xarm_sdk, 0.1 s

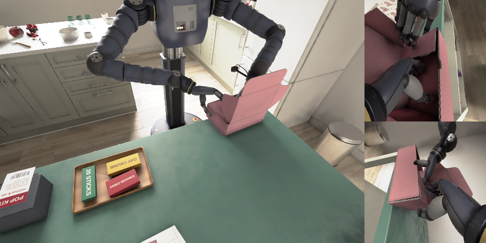R 541 -28 935, 72 14 -68, 17 91 38, 51, tips 16 18 124, 19 86 125, 4 81 125, -12 83 121, -27 85 109. L 538 90 876, 2 0 -100, -51 86 -2, 75, tips 12 0 124, 20 -90 126, 4 -90 125, -13 -92 121, -27 -91 109. Base. Camera 1011 -368 1419, -67 26 -70, 36 93 0
right.set_servo_cartesian([541.2, -27.8, 934.8, 150.8, 39.3, 149.8])
right.set_gripper_position(452)
right.move_thumb(15.5, 17.6, 124.3)
right.move_index(18.5, 86.3, 125.1)
right.move_middle(3.9, 80.9, 125.3)
right.move_ring(-12.3, 83.0, 121.5)
right.move_little(-27.5, 85.3, 109.4)
left.set_servo_cartesian([537.9, 90.0, 876.4, -179.1, 0.9, -149.1])
left.set_gripper_position(668)
left.move_thumb(12.2, 0.1, 123.7)
left.move_index(20.2, -90.5, 125.7)
left.move_middle(3.5, -90.2, 125.0)
left.move_ring(-12.7, -91.5, 121.5)
left.move_little(-27.4, -90.8, 108.6)
base.move(0.0, 0.0, 0.0)

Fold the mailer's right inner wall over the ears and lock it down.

right.set_servo_cartesian([547.1, -29.3, 923.6, 153.1, 38.8, 151.2])
right.set_gripper_position(480)
right.move_thumb(15.3, 11.3, 124.3)
right.move_index(20.6, 81.2, 125.5)
right.move_middle(3.9, 82.4, 125.2)
right.move_ring(-12.4, 83.2, 121.5)
right.move_little(-27.0, 85.6, 109.8)
left.set_servo_cartesian([536.9, 91.1, 859.4, -179.5, 0.3, -149.3])
left.set_gripper_position(536)
left.move_thumb(15.0, -7.2, 124.6)
left.move_index(20.9, -88.3, 126.1)
left.move_middle(3.9, -89.7, 125.6)
left.move_ring(-12.7, -91.7, 121.5)
left.move_little(-27.6, -93.3, 107.5)
base.move(0.1, 0.0, 0.0)
